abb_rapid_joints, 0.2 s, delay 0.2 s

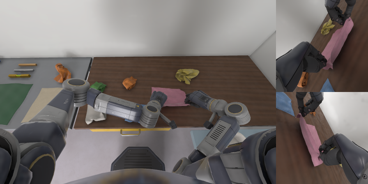R joints 83 -2 -39 111 47 -91 -79, 399 -294 889, 30 0 -96, 73 64 23, 0, tips 15 49 120, 23 57 126, 3 55 125, -13 49 121, -27 51 110. L joints 3 59 -106 100 4 -76 78, 398 -119 889, 30 0 -95, -80 55 -25, 0, tips 15 -43 124, 22 -51 126, 5 -43 123, -12 -47 122, -28 -49 109. Torso joints 622. Base. Head 0 57. Camera 102 -1 1470, 54 0 -84, 0 -100 0
T_ROB_R: MoveAbsJ [83.1,-1.8,-39.5,111.3,47.4,-90.6,-78.7], vmax, fine, tool0;
T_ROB_R: g_MoveTo 0.0;
T_ROB_R: Set_thumb [14.9,48.5,120.5];
T_ROB_R: Set_index [22.9,56.9,125.9];
T_ROB_R: Set_middle [3.2,55.2,125.1];
T_ROB_R: Set_ring [-12.7,48.5,121.5];
T_ROB_R: Set_little [-27.4,51.3,109.5];
T_ROB_L: MoveAbsJ [2.9,59.3,-105.9,99.8,3.6,-76.2,77.9], vmax, fine, tool0;
T_ROB_L: g_MoveTo 0.0;
T_ROB_L: Set_thumb [14.8,-42.5,124.2];
T_ROB_L: Set_index [21.8,-51.4,126.0];
T_ROB_L: Set_middle [4.9,-42.6,123.3];
T_ROB_L: Set_ring [-12.2,-46.7,121.7];
T_ROB_L: Set_little [-27.9,-48.5,109.3];
Set_torso [622.4];
Set_base [0.0,0.0,0.0];
Set_head [-0.1,57.4];

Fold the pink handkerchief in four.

T_ROB_R: MoveAbsJ [84.3,-5.1,-37.1,111.0,45.6,-92.8,-83.0], vmax, fine, tool0;
T_ROB_R: Set_thumb [20.1,74.6,105.1];
T_ROB_R: Set_index [19.8,34.2,114.7];
T_ROB_R: Set_middle [4.5,43.8,119.2];
T_ROB_R: Set_little [-27.3,51.3,109.5];
T_ROB_L: MoveAbsJ [2.3,57.7,-107.4,99.6,3.4,-76.5,79.7], vmax, fine, tool0;
T_ROB_L: Set_thumb [21.1,-80.4,101.6];
T_ROB_L: Set_index [18.2,-25.7,112.8];
T_ROB_L: Set_middle [4.9,-35.7,119.2];
T_ROB_L: Set_ring [-12.3,-47.8,121.8];
T_ROB_L: Set_little [-27.7,-49.3,109.3];
Set_torso [623.3];
Set_base [0.1,0.1,0.0];
